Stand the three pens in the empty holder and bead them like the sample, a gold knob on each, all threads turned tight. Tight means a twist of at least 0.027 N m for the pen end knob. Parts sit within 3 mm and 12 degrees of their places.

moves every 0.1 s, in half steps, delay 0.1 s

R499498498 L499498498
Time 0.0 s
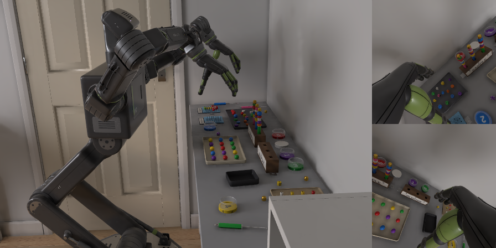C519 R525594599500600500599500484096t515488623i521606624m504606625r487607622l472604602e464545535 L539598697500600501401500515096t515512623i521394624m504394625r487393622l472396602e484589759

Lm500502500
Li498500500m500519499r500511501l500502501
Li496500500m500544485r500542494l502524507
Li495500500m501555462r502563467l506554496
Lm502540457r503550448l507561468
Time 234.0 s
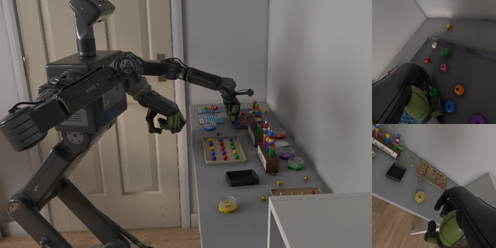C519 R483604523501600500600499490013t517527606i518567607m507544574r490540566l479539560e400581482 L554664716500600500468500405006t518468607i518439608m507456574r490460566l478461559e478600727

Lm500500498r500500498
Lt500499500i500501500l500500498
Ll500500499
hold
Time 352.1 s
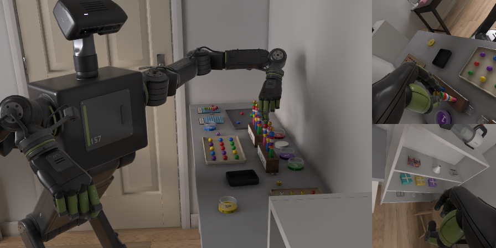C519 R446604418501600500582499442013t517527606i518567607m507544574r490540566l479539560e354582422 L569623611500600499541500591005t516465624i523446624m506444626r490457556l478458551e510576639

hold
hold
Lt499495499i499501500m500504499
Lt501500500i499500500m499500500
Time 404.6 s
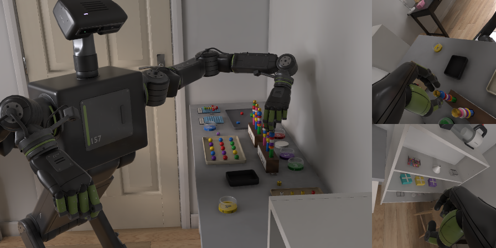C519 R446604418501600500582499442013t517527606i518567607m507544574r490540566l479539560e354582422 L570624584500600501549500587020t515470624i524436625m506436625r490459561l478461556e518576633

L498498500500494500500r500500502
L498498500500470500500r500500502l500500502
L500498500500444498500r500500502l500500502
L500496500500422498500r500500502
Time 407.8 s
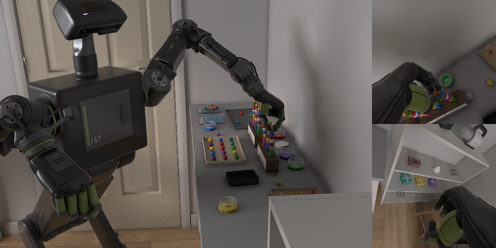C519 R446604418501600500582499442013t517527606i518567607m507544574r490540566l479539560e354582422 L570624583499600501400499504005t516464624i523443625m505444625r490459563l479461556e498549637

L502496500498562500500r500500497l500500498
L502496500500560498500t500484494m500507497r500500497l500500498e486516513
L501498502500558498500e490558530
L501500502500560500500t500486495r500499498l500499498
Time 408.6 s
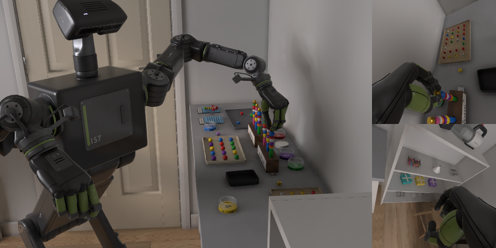C519 R446604418501600500582499442013t517527606i518567607m507544574r490540566l479539560e354582422 L570624584500600501449499586006t516465624i523444625m506445625r490459557l479459552e495563643

L500500498500596500500t500488496i499506498
L500500498500598502500t500486495m500506497r500498499
L499500498502590500500t501484495i499507498m499508497
L499500498502576500500t501484494i498508497
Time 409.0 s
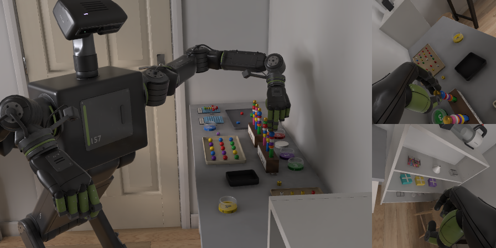C519 R446604418501600500582499442013t517527606i518567607m507544574r490540566l479539560e354582422 L570624584500600500519500598006t515464624i524444625m507444625r490457556l478458551e509573639

L498498500502552500500
L498498500
L498498500502504500500t500490497i499505498m500505498
hold
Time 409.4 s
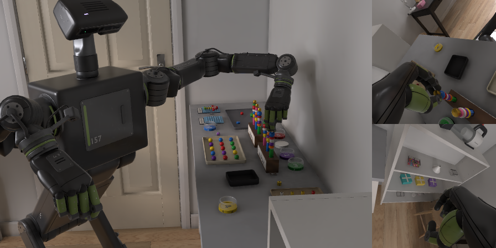C519 R446604418501600500582499442013t517527606i518567607m507544574r490540566l479539560e354582422 L570624584500600501548500588005t516464624i523444625m506444625r490457556l478458551e518577633

L500498500500500500500
Lt500489496
hold
hold
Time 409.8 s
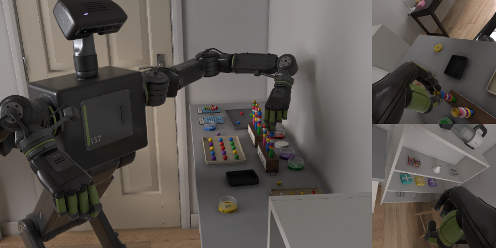C519 R446604418501600500582499442013t517527606i518567607m507544574r490540566l479539560e354582422 L570624584500600500548500588006t515464624i524444625m506444626r490457556l478458551e518577633

Lt500495499i499502499m500502499
Lt500501500i500499500m500499500
Lt500502500i500498500m500498500
Lt500504500i500496500m500496500
Lt500506500i500494500m500492500r500502502l500501501
Lt500504500r500501504l500501503
Lt500501500m500496500r500502507l500501503
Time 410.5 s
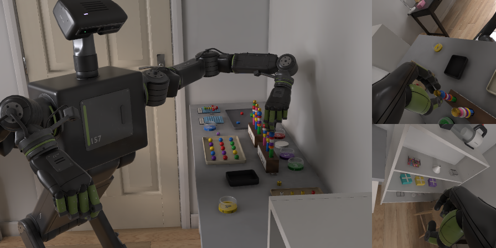C519 R446604418501600500582499442013t517527606i518567607m507544574r490540566l479539560e354582422 L570624584500600501548500588015t515469624i524439625m506439626r490457556l478459551e518577633

Ll501501505
Lm500501500r500500504
Lr500500502l500500503
L499498498500484500500r500500502l500500502
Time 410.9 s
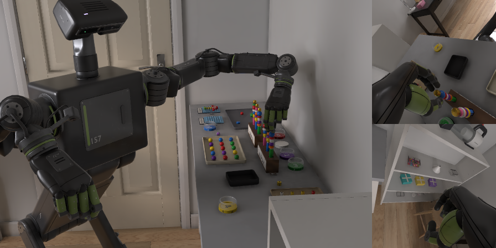C519 R446604418501600500582499442013t517527606i518567607m507544574r490540566l479539560e354582422 L570624584500600501548500588020t515470624i524436625m506436626r490459563l479460557e518577633

L498498500500458498500
L498498501500432498500
L498496501500414500500r500501501l501500501
L498496501500406500500
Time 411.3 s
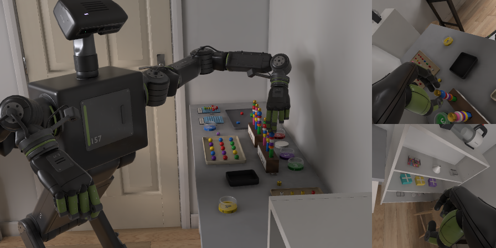C519 R446604418501600500582499442013t517527606i518567607m507544574r490540566l479539560e354582422 L570624584500600501520499598019t515470624i524436625m506436626r490459565l478460558e511574637

L498496500499404498500
L499496498499410498500e438456515
L500496498499420498500
L500496498500426498500
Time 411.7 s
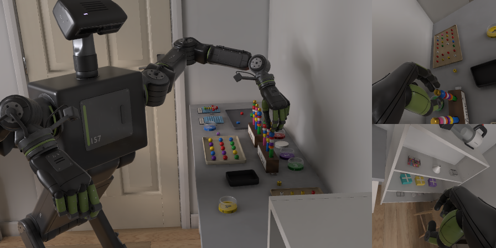C519 R446604418501600500582499442013t517527606i518567607m507544574r490540566l479539560e354582422 L570624584500600501452499588019t515470624i524436625m506436626r490460566l479460559e497565643

L499498498500432500500
L499498496498440500500e494434476
L499498496498442500500e501456480
L499500498500440502500e507478487
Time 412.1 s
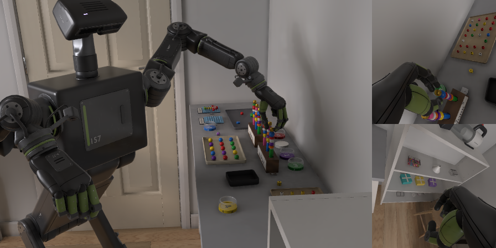C519 R446604418501600500582499442013t517527606i518567607m507544574r490540566l479539560e354582422 L570624584500600501415499552019t515470624i524436625m506436626r490460566l479460559e492550639

L500500498500436500500
L502498499500436500500
L502498499498426500500
L502500499500412500500e563530489
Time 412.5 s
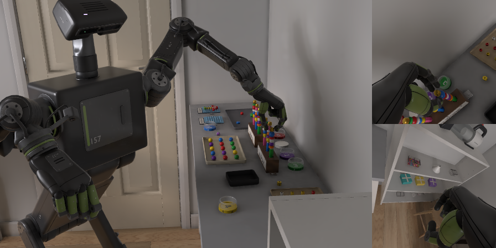C519 R446604418501600500582499442013t517527606i518567607m507544574r490540566l479539560e354582422 L570624584499600501400499508019t515470624i524436625m506436626r490460566l479460559e496547637

L502500499500404498500
L502500499500402498500t500498500i500502500m500503500
L500500500500412500500t500496500i500504500m500506500
L498502500501426502500t500496500i500504500
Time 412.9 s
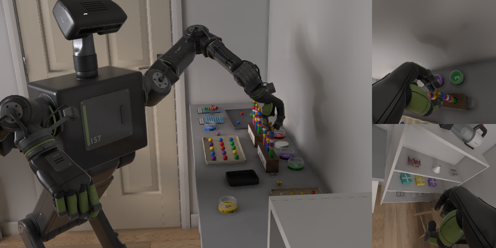C519 R446604418501600500582499442013t517527606i518567607m507544574r490540566l479539560e354582422 L570623584501600500419501442018t515470624i524437625m506437626r490460566l479460559e511555633

L498502500501454502500t499496500i500505500m500506499
Lt499496500i500505500m500506499
L498498500500516500500t500501500i500505500m500501500
L498498500500544500500i500505500
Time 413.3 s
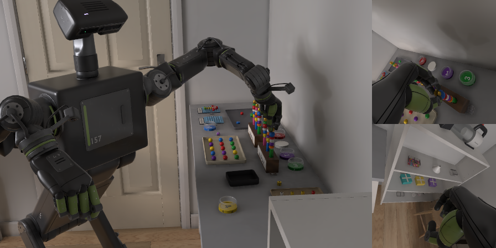C519 R446604418501600500582499442013t517527606i518567607m507544574r490540566l479539560e354582422 L570624584500600501445501417009t515466625i524442625m506444626r490460566l479460559e521565629

L498498500500570502500t500493498i499502499m500502499
L498498500500586502500t501486496i499503498m500506497r500500497l500500498
L498498501498594500500t501484495i499503498m500507497
L498498501498596500500t501484495i499506498m500508497r500500497l501500497
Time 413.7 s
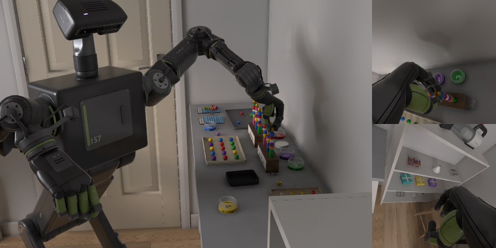C519 R446604418501600500582499442013t517527606i518567607m507544574r490540566l479539560e354582422 L570624584499600501412500452007t515465624i524444625m506444625r490460565l479460559e509553633

L498496500498588500500t501484494i498508497m499509496r500500497
L500496500498574500500r500500497l501500498
L502496500500566500500r500500497l500500498
L502496500500562500500t500485495r500500497l500500498
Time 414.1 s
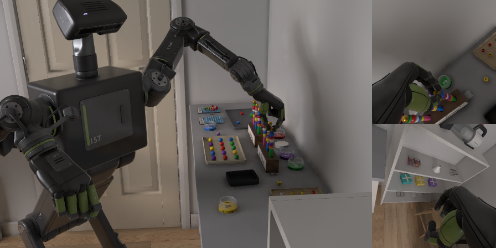C519 R446604418501600500582499442013t517527606i518567607m507544574r490540566l479539560e354582422 L570624584499600501401499515005t516463624i524444625m506444625r490460561l479460556e495546637

L502496500500558498500e489528518
L502498500500556498500r500499498l500499498e494564531
L501500502500560500500t499488496i499506498m500507497r500499498l500499498
L500502500500570502500t499490497i499505498m500506497
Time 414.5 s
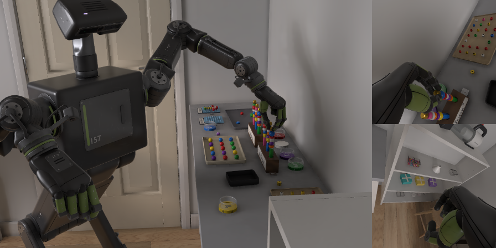C519 R446604418501600500582499442013t517527606i518567607m507544574r490540566l479539560e354582422 L570624584500600501418500557005t516464624i524444625m505445625r490460559l479460553e492552640

L499500498500576500500t499489496r500499499l500499499
L499500496502584500500t499487495i498506497m500507496l500499499
L501500496502592500500t499487496i499506498r499499499
L500500498502596500500i499506498r499499499
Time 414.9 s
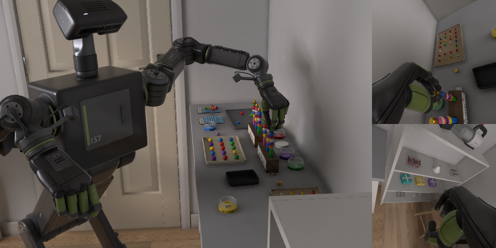C519 R446604418501600500582499442013t517527606i518567607m507544574r490540566l479539560e354582422 L570624584500600501462499592005t516464624i524444625m505445625r490459557l478459551e498567643

L500500498502596500500t499485495i499507498r499499499
L499500498500586500500t499484494m500508496r500498499
L499500498500570500500
L498498500502542500500i498507497
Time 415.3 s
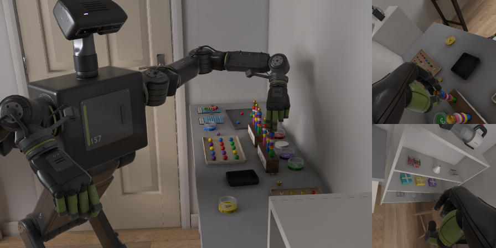C519 R446604418501600500582499442013t517527606i518567607m507544574r490540566l479539560e354582422 L570624584500600500531500595005t515464624i524444625m506444625r490458556l478458551e514575636

L498498500502516500500
Lt499489496i498505498m500507497
Lt499490497
hold
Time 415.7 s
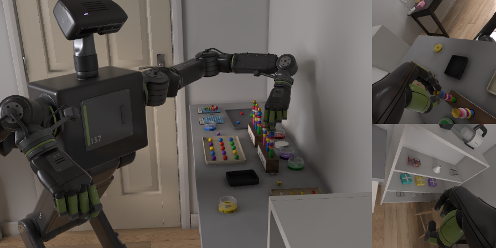C519 R446604418501600500582499442013t517527606i518567607m507544574r490540566l479539560e354582422 L570624583500600500549500587005t515464624i524444625m506444625r490457556l478458551e518577633

hold
Lt500492497i499503499m500505498
Lt500497499i500501499m500502499
Lt500501500i500499500m500499500
Lt500503500i500497500m500497500
Lt500505500i500495500m500495500
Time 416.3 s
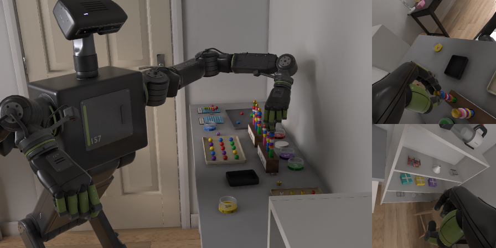C519 R446604418501600500582499442013t517527606i518567607m507544574r490540566l479539560e354582422 L570624583500600500548500587008t515466624i524443625m506444625r490457556l478458551e518576633

Lt500505500i500494500m500492500r500502504l500502504
Lt500503500m500494500l500501503
Lm500497500r500502507l501502506
Lr500500504
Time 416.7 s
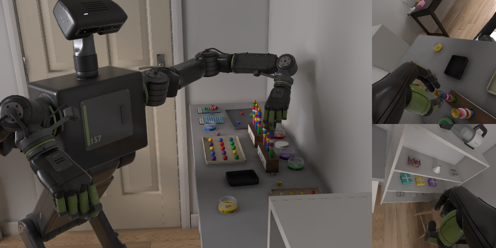C519 R446604418501600500582499442013t517527606i518567607m507544574r490540566l479539560e354582422 L570624584500600500548500587020t515471624i524437625m506436625r490458559l478460554e518576633

Lm500501500r500500504l500500503
L500498500500496500500l500500502
L500498500500474500500r500500502l500500502
L498498500500446500500t500499500
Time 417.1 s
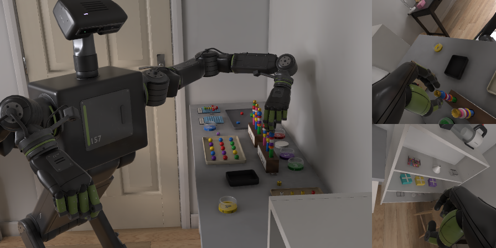C519 R446604418501600500582499442013t517527606i518567607m507544574r490540566l479539560e354582422 L570624584500600500547500588020t515471624i524436625m506436625r490459564l478460558e518576633

L498496500500424500500r500501501
L498496501500410500500r500501501
L498498501500404498500
L498498500500404498500
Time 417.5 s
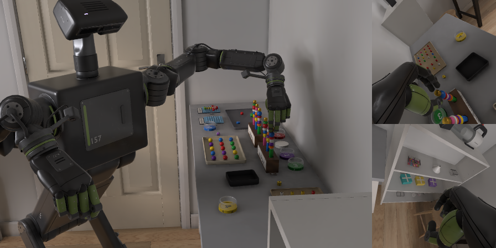C519 R446604418501600500582499442013t517527606i518567607m507544574r490540566l479539560e354582422 L570624584499600501496499600019t515470624i524436625m506436625r490460565l478461559e506571640

L499496498499414498500
L499496496499424498500e461444498
L501498496500428500500
L500496498500434500500
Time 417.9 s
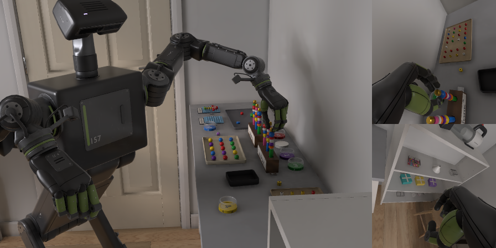C519 R446604418501600500582499442013t517527606i518567607m507544574r490540566l479539560e354582422 L570624584500600501435499576019t515470624i524436625m506436625r490460566l478461559e494560642

L499498496498440500500e497434472
L499498496498442500500e503464482
L499500498500440500500
L500500500500436500500e520502495
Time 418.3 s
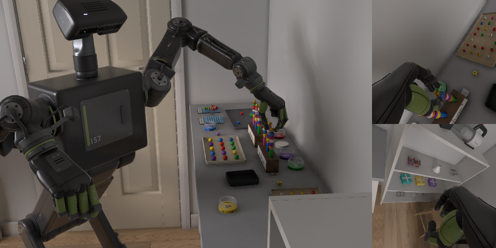C519 R446604418501600500582499442013t517527606i518567607m507544574r490540566l479539560e354582422 L570624583499600501408499538019t515470624i524436625m506436625r490460566l478461559e493547638

L502500499498430500500
L504498499499420498500
L502500499500408500500
L503500497500404500500
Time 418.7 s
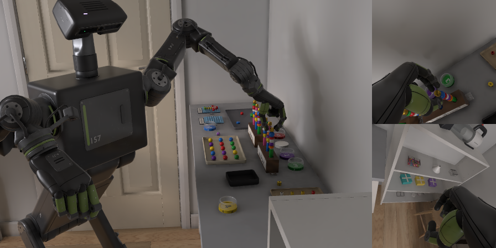C519 R446604418501600500582499442013t517527606i518567607m507544574r490540566l479539560e354582422 L570624584500600500401500485019t515470624i524436625m506436625r490460566l478461559e500549636

L502500499502408500500t500496500i500504500m500505500
L500500500502418500500
L498502500500436502500t500496500i500504500m500505500
L498502500500464502500t500496500i500504500m500505500
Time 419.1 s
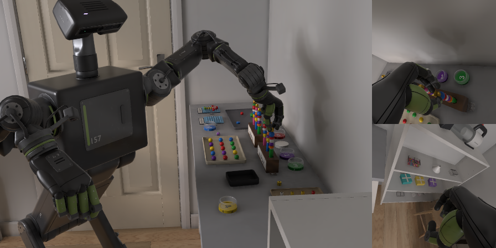C519 R446604418501600500582499442013t517527606i518567607m507544574r490540566l479539560e354582422 L570623583501600501432501426013t515467624i524439625m506440625r490460566l478461559e517560631

L498500500502496500500t500496500i500504500m500505500
L496500499502528500500t500501500i500504500m500500499
L498498500500556502500i500505500m500499499
L498498501498576501500t500495499i500501500m500503499
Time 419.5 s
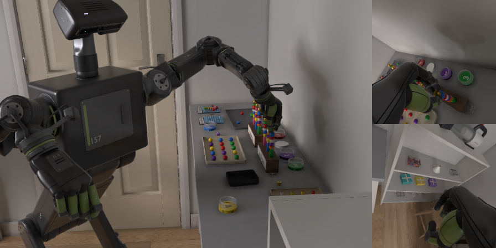C519 R446604418501600500582499442013t517527606i518567607m507544574r490540566l479539560e354582422 L570624583500600501437501422008t515466625i524443625m506443626r490460566l478461559e519562630

L498498501498590500500t501487496i499502498m500507498r500500498l501500498
L498496501500596500500t501481494i498504498m500510497r500500497
L498496500500594500500t501481493i498507497m499510495r500500497l501500497
L500496500498582500500t500483494r500500497
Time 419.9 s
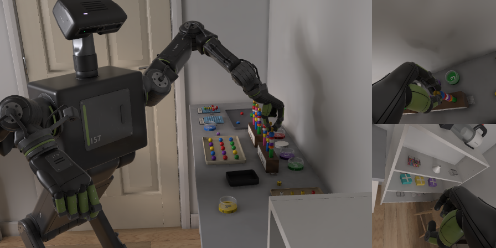C519 R446604418501600500582499442013t517527606i518567607m507544574r490540566l479539560e354582422 L570624583500600501403500476006t517464624i524444625m507443626r490460564l479461558e502549635

L500496500498570500500t499484494r500500497l501500498e463472499
L502496500498562500500r500500497l500500498
L502496500500558500500m500509496r500500497l500500498e486504507
L501498502500554498500e489548528
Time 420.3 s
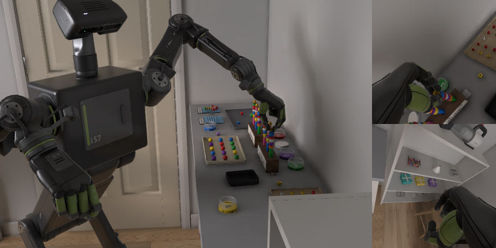C519 R446604418501600500582499442013t517527606i518567607m507544574r490540566l479539560e354582422 L570624583499600501405499531005t517463624i523444625m505444625r490460561l479461555e494544636

L502498500500556498500t498486495i499506498m500508497r500499497l500499498
L500500500500560500500t497489496i499504498m500507497l500499498
L500500500501570502500
L500500498501578502500t497488496i499505498r499499499l500499499
